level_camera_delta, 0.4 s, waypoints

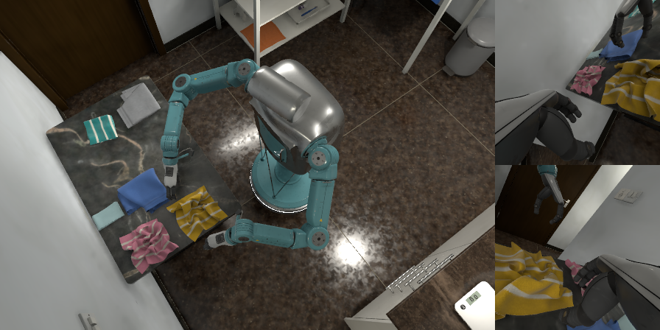R -362 1565 502, 3 96 -28, -15 -27 -95, 56, tips 15 12 124, 21 82 126, 4 83 126. L -166 1539 265, -5 100 -1, 97 5 23, 50, tips 15 -15 124, 21 -79 125, 4 -79 125. Base. Camera 2409, -3 93 37, 100 3 0

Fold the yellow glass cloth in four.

R489505462525551496501t500500500i500500500m500500500 L416526558501485497501t500500500i500500500m500501500 B500500500
